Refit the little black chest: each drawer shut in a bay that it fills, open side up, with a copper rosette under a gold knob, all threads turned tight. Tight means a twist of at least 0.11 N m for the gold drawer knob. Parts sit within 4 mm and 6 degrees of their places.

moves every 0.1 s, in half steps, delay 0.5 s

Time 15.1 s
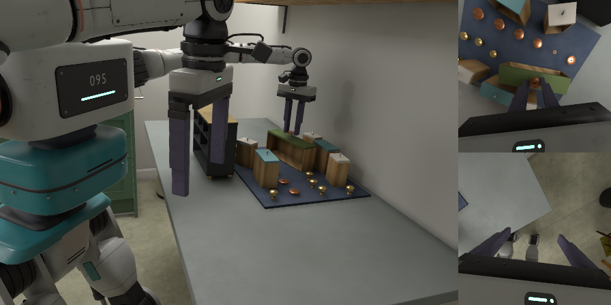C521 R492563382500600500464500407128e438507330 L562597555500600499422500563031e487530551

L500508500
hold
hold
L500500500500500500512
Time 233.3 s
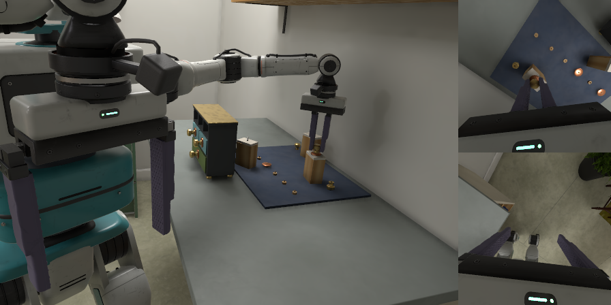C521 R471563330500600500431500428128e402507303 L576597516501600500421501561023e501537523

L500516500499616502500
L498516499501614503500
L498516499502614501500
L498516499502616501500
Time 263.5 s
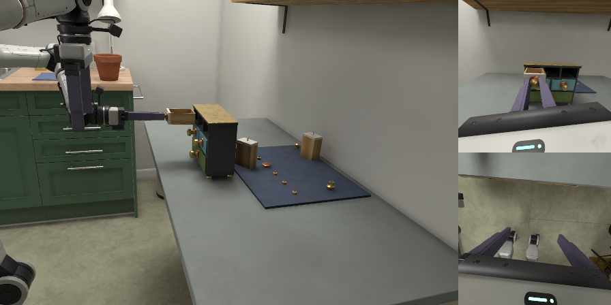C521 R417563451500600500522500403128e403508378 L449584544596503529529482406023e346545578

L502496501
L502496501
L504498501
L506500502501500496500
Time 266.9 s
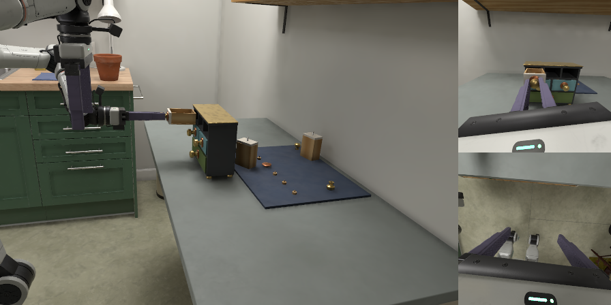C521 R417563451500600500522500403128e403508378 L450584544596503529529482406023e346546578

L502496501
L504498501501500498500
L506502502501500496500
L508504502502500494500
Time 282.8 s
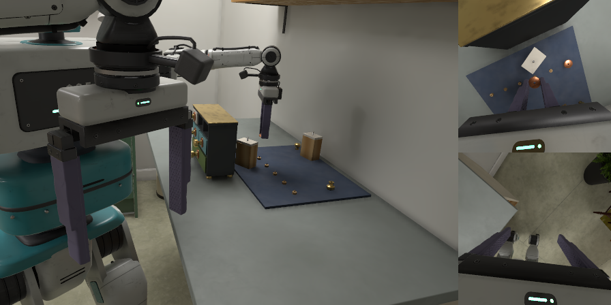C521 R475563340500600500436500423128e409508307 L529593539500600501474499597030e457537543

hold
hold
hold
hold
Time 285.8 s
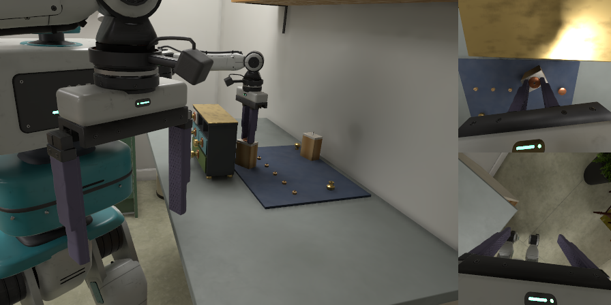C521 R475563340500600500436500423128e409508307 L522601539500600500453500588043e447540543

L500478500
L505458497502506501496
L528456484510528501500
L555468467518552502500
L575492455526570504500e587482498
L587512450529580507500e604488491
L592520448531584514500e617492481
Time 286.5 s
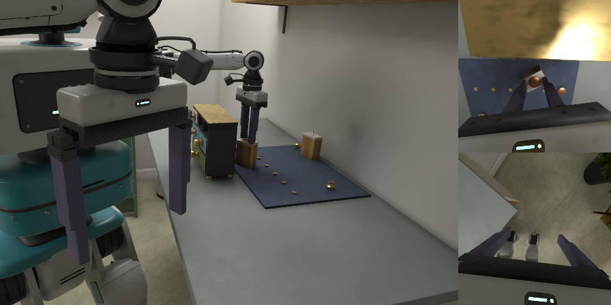C521 R475563340500600500436500423128e409508307 L522596539500600501455499589043e448538543

L591522445532584519500
L591522445533582523500
L592520448533580527500
L592520448532578531500
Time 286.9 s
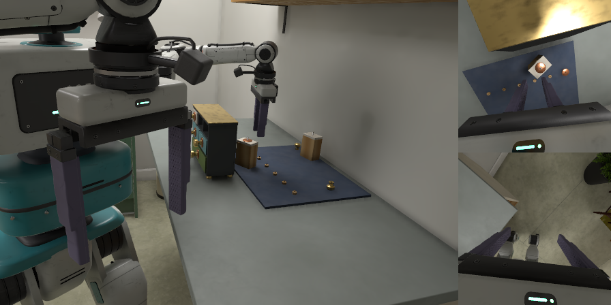C521 R475563340500600500436500423128e409508307 L535593531501599516496484599039e466534542

L591520445533576536500
L591518445535574541500
L590520447535570543500e589540400
L578536453530558539500e571534401
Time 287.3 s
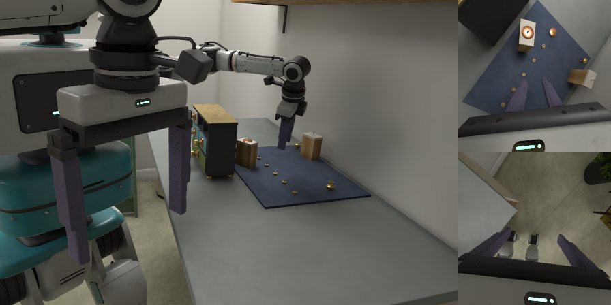C521 R475563340500600500436500423128e409508307 L556597519502592539559467574039e495535532

L562548465525544533500e551532411
L535546482515526519500e528520446
L514536496e508514482
L503520503501502498500e501506498
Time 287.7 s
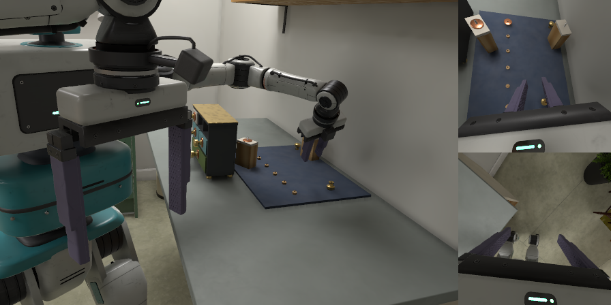C521 R475563340500600500436500423128e409508307 L576602507504581559596480521039e518544512

L501510504e499500502
hold
L500502500
hold
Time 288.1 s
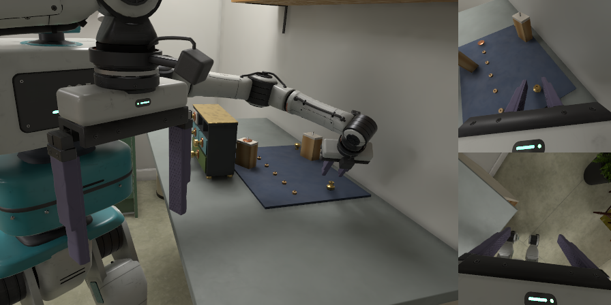C521 R476563340500600500436500423128e409508307 L587612500505572569600501492039e525549498

hold
hold
L501508503
L501520504
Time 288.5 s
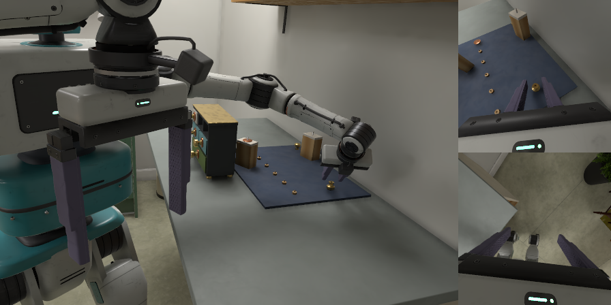C521 R475563340500600500436500423128e409508307 L587614500506572569600500491039e525549499

L499526502
L499524502
L499520502
L502516501
L502510501
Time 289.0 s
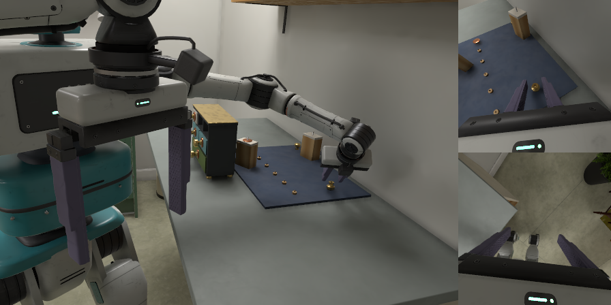C521 R475563340500600500436500423128e409508307 L588616501506572569600500491039e525550498

L500506500
hold
hold
hold
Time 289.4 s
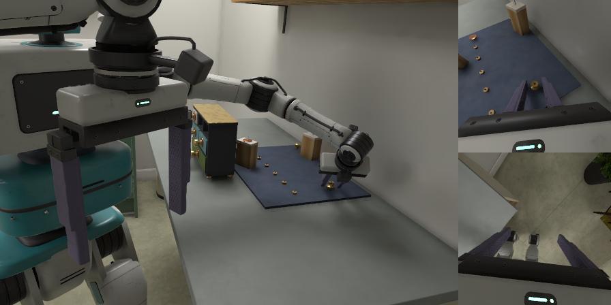C521 R475563340500600500436500423128e409508307 L588621501506572569600500491039e525552497

L500500500500500500473
hold
hold
hold
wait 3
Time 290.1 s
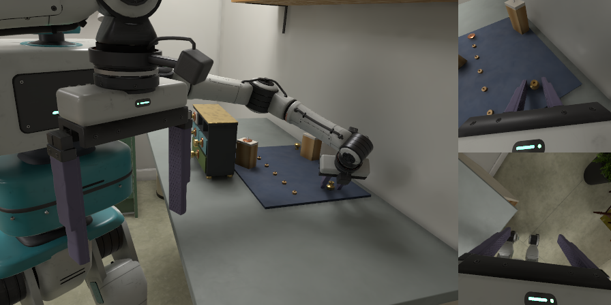C521 R475563340500600500436500423128e409508307 L588621501506572569600500491039e525552497

hold
L499480502499496497500
L497462501499486489500
L492468504498464472500
L489484507499442458500
L489492509500430448500
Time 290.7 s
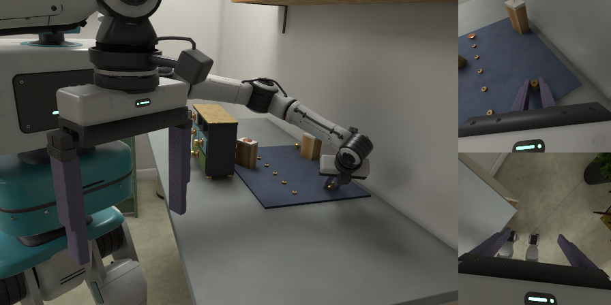C521 R475563340500600500436500423128e409508307 L588621501506572569600500491023e525552497

L487496506502426446500
L487498506505426445500
L487498506506426443500
L487498508507428444500
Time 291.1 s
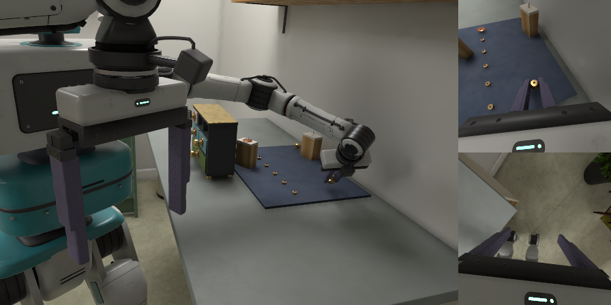C521 R475563340500600500436500423128e409508307 L586615502502572569596480518023e525551498

L487498508509428444500
L487498506511428445500e503502490
L487498506514428444500e503500490
L487496506516428444500
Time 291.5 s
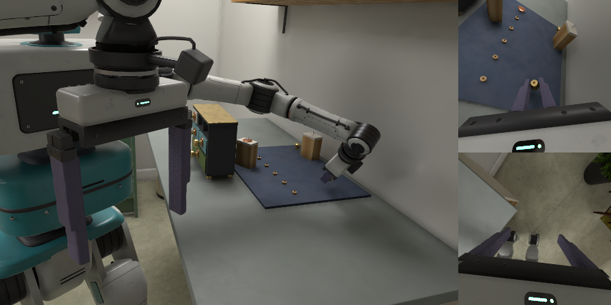C521 R475563340500600500436500423128e409508307 L583614504492571570548441565023e526553496

L487498506516428444500
L487500508520428443500
L487498508522428444500e506494489
L487496506524430445500e505484491
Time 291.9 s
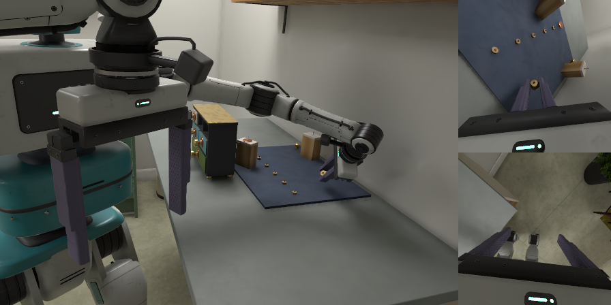C521 R475563340500600500436500423128e409508307 L581614505485570570488428569023e526554494

L487496506525432443500e506486494
L487498506526432443500e507488492
L487500506528432446500e506494487
L490510505528436450500e504506480
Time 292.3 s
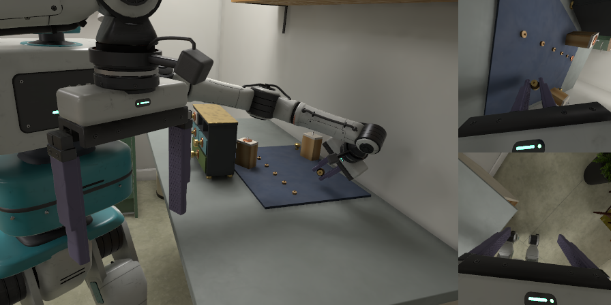C521 R475563340500600500436500423128e409508307 L578614507475568569428439534023e527555492

L490520505527444456500e505510478
L492526504517468472500e502514488
L497528501506490489500
L500520500
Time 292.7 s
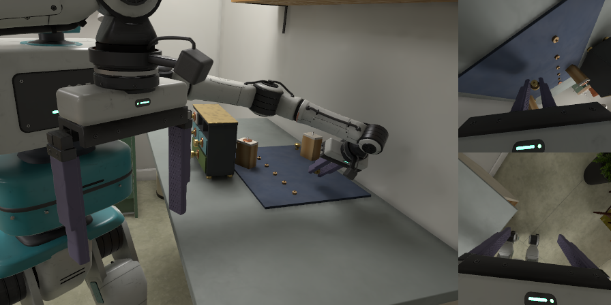C521 R475563340500600500436500423128e409508307 L575613509467566568405475479023e528552489

L502510501
L500504500500500500500
L500502500
hold
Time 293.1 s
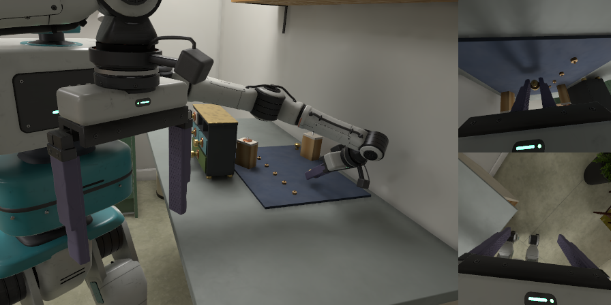C521 R475563340500600500436500423128e409508307 L573619509463564567412500452023e529555486

hold
L501500498
L501504498500498500500
L499508497
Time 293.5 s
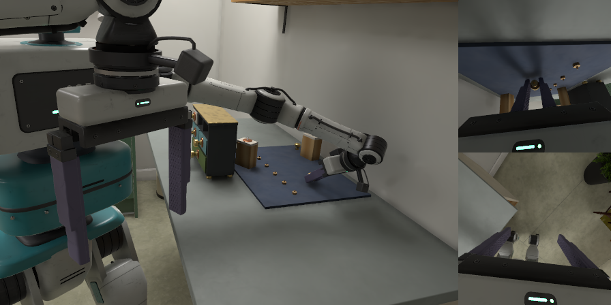C521 R475563340500600500436500423128e409508307 L573620509463564567412500452023e529556485

hold
L500502500
hold
hold
L500500500500500500513
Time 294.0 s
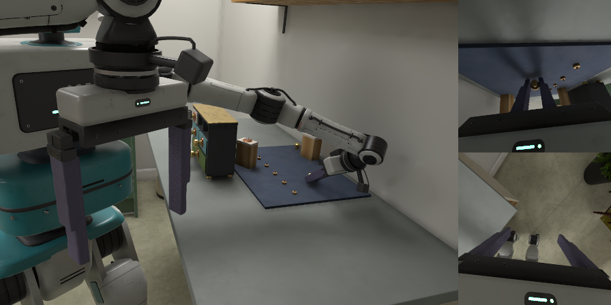C521 R475563340500600500436500423128e409508307 L573621509463564567413500451023e529557484

hold
hold
hold
hold
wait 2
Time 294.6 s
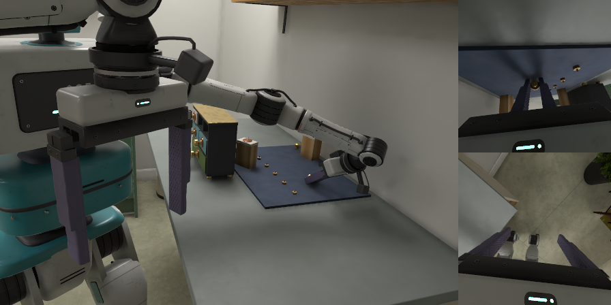C521 R475563340500600500436500423128e409508307 L573621509463564567413500452023e529557484

hold
hold
hold
hold
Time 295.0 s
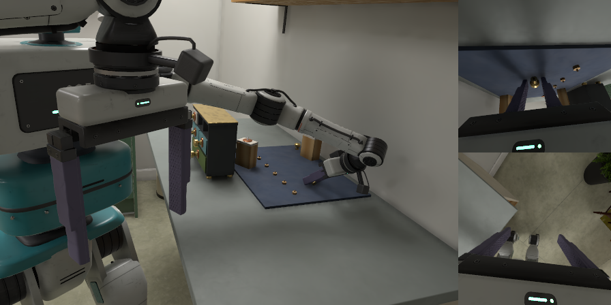C521 R475563340500600500436500423128e409508307 L573621509463564567413500452036e529557484

hold
L500484500497500497503
L500472500489500494500
L500480500476500490500
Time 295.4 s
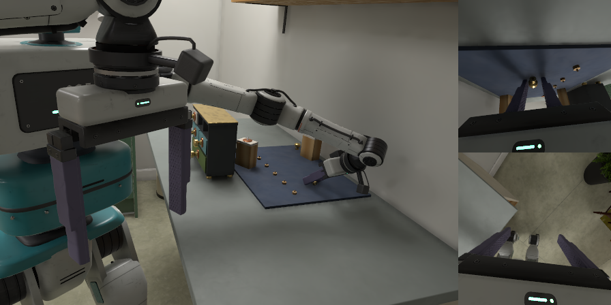C521 R475563340500600500436500423128e409508307 L573621509463564567413500452036e529557484

L503494499463500484500
L503500499456500480500
L501500498452500478500
L501500496452500478500
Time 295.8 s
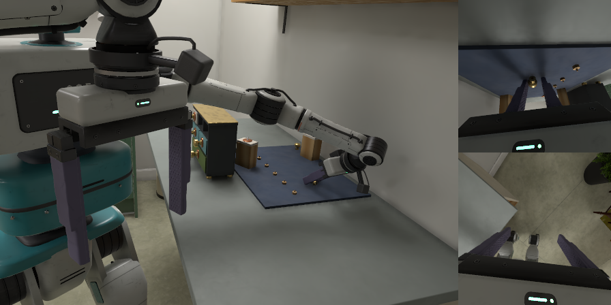C521 R476563340500600500436500423128e409508307 L573619509464566566412500452036e528554489

L501498496452500478500
L501498496452502478500
L503498497452502478500
L503498497452502478500
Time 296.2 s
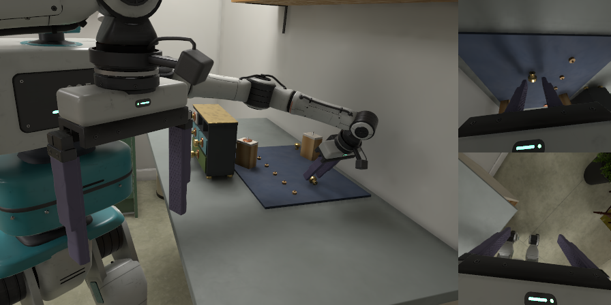C521 R475563340500600500436500423128e409508307 L574617509476589540412498453039e520547508

L501498496453500477500e441468548
L501498496453500477500
L503498497453502477500
L503498499453502477500
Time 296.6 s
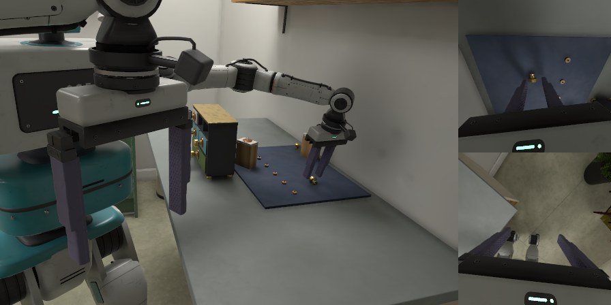C521 R475563340500600500436500423128e409508307 L574617508493600506411496455039e507539523

L503498499454500475500
L503498499457500476500
L503496499462500480500
L503496499471500485500e487526508
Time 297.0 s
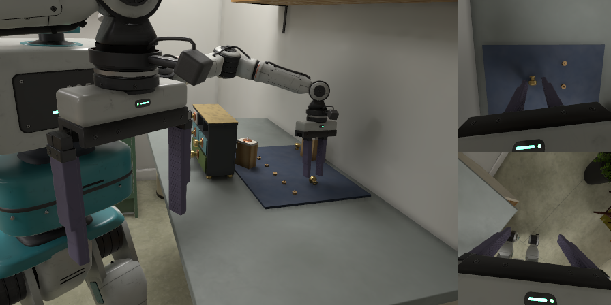C521 R475563340500600500436500423128e409508307 L574616507508597475410496457039e495533532

L503498499482500490500
L501498498491500495500
Le494512505
L500500500498500499500
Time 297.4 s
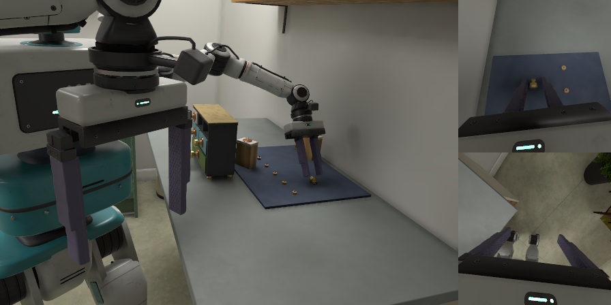C521 R475563340500600500436500423128e409508307 L575616507524580445409499458039e489535536

hold
hold
hold
Re500498500 L501506498500504500500e507512498
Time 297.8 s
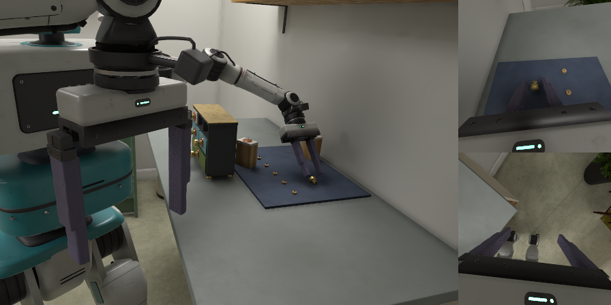C521 R475563340500600500436500423128e409508307 L575615507530571436409500458039e487538536

L503512499500510500500e516516490
L503516499500510500500e525514489
L502518501500510500500e523510486
L502518501e516508490
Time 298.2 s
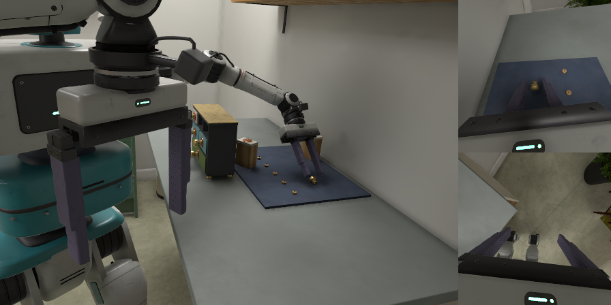C521 R475563340500600500436500423128e409508307 L575615507530571436409500458039e487539537

L502516501e510506495
L500512500
L500506500
hold
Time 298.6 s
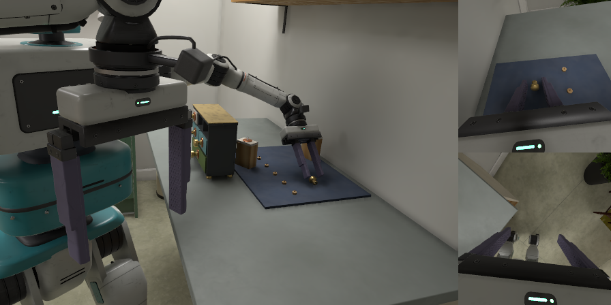C521 R475563340500600500436500423128e409508307 L576619507525570433406500465039e491542534

hold
hold
L500500500500500500473
hold
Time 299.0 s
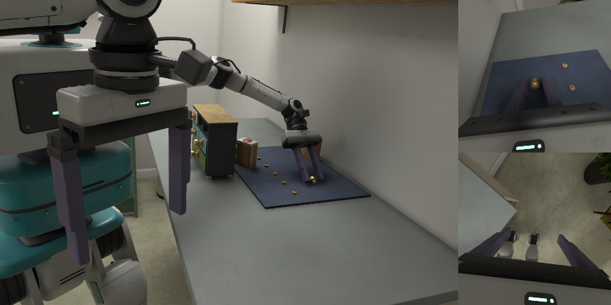C521 R475563340500600500436500423128e409508308 L576621506525570433406500466039e493543534

hold
hold
hold
hold
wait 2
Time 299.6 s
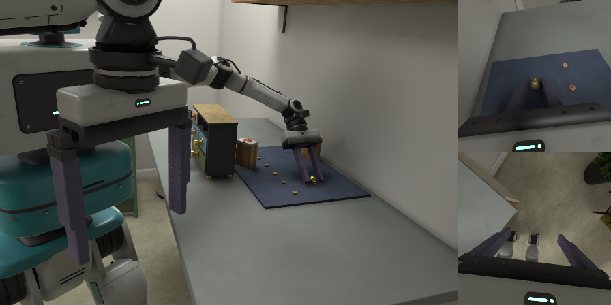C521 R475563340500600500436500423128e409508308 L576621506525570433406500466023e493543534

L498492499507500504500
L497482501517500507500
L499486502530502510500
L499496502541502515500
L499502502547500517500
L499502502547500517500
L499502502547500517500
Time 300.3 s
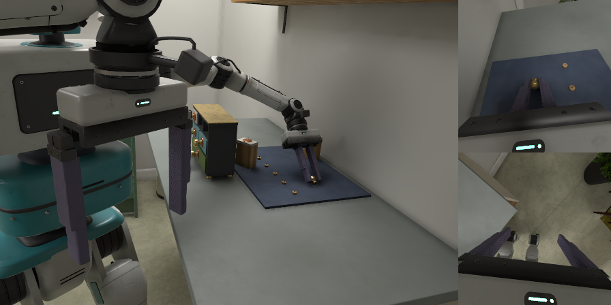C521 R476563340500600500436500423128e409508308 L576620506523574436406500465023e492541534

L499502504549500518500
L499502504549500518500
L500500506549500518500
L501500504549500518500
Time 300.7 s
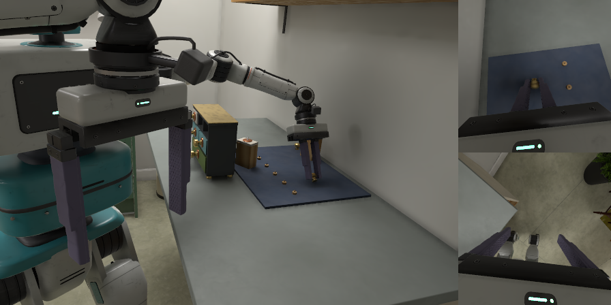C521 R475563340500600500436500423128e409508308 L575619507512594467406500466023e495537533

L499500504549500518500
L499500504548500515500
L499500504544500514500
L499506502530500512500
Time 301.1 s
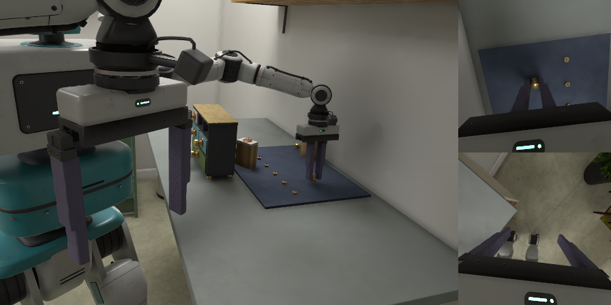C521 R475563340500600500436500423128e409508308 L575619508500600498406499466023e505539525

L500510500517500507500e522504469
L499508502510500503500
L500504500
hold
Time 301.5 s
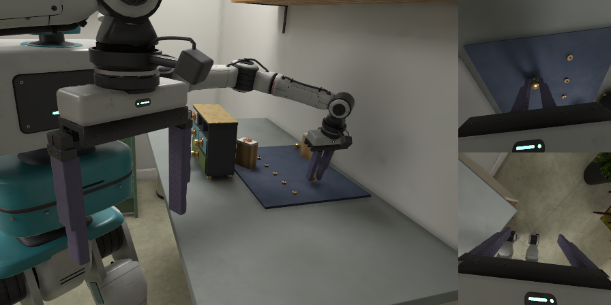C521 R475563340500600500436500423128e409508308 L575619508488593534406500466023e517544513

hold
hold
L500502500
L500506500
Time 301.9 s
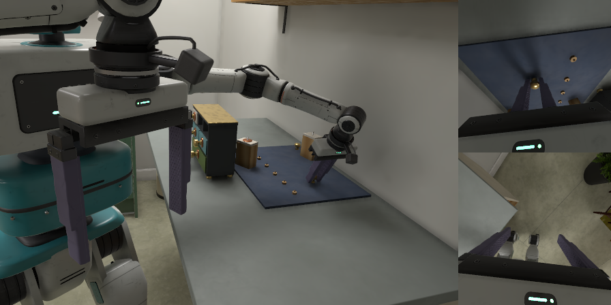C521 R475563340500600500436500423128e409508307 L575620509483588545406500466023e520544509

L500508500
hold
hold
hold
L500500500
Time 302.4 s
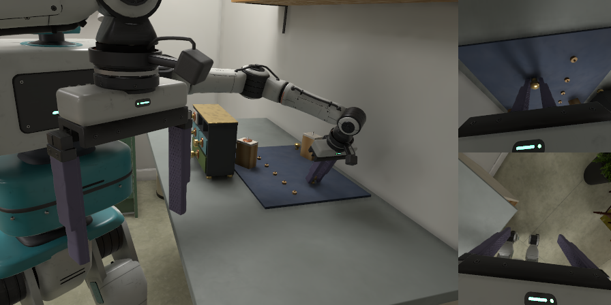C521 R475563340500600500436500423128e409508307 L575621509483588545406500466023e520545509

hold
hold
hold
L500502500500500500514
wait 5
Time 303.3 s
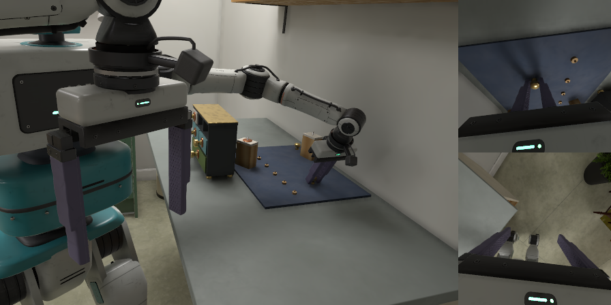C521 R475563340500600500436500423128e409508307 L575621509483588545406500466023e520545509

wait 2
L500500500492500498500
L497502501485500495500
L497502501477500493500
L500500500472500489500
L500500500470500488500
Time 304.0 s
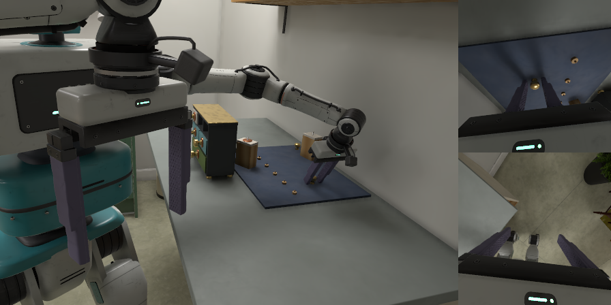C521 R475563340500600500436500423128e409508307 L575622509483588545406500466037e520545509

L500500500468500490500
L500500500468500490500
L500500500470500488500
L500500500478500491500
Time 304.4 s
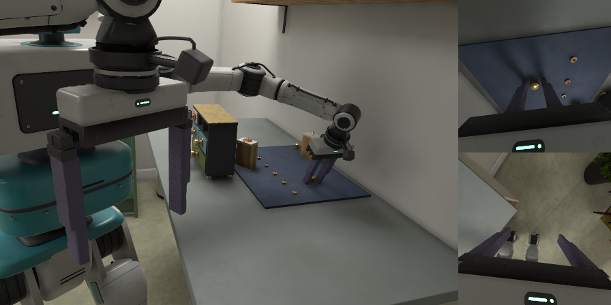C521 R475563340500600500436500423128e409508307 L575622509487593533406500466037e514542516

L500500500487500496500
L501500498492500498500
hold
hold
